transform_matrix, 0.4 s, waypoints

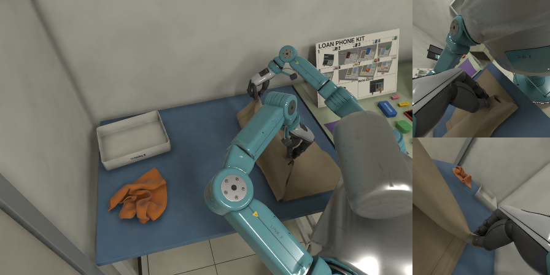R 616 -424 937, 9 11 -99, 67 73 14, 0, tips 15 36 125, 22 50 126, 5 52 126. L 328 -115 1050, 13 14 -98, 66 73 19, 0, tips 15 -37 125, 21 -50 126, 5 -49 126. Base. Camera 198 484 1781, 41 -52 -75, -82 -57 -6
right matrix: -0.739 0.667 0.090 0.616 0.673 0.732 0.106 -0.424 0.005 0.139 -0.990 0.937; gripper: 0.000; thumb: 0.015 0.036 0.125; index: 0.022 0.050 0.126; middle: 0.005 0.052 0.126
left matrix: -0.739 0.662 0.125 0.328 0.674 0.726 0.139 -0.115 0.001 0.187 -0.982 1.050; gripper: 0.000; thumb: 0.015 -0.037 0.125; index: 0.021 -0.050 0.126; middle: 0.005 -0.049 0.126
base: 0.000 0.000 0.000

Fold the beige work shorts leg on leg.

right matrix: -0.739 0.665 0.109 0.610 0.673 0.729 0.121 -0.432 0.001 0.163 -0.987 0.927; thumb: 0.021 0.077 0.103; index: 0.018 0.023 0.110; middle: 0.005 0.037 0.117
left matrix: -0.739 0.661 0.132 0.311 0.674 0.723 0.152 -0.135 0.005 0.201 -0.980 1.033; thumb: 0.021 -0.077 0.103; index: 0.018 -0.024 0.111; middle: 0.005 -0.037 0.118
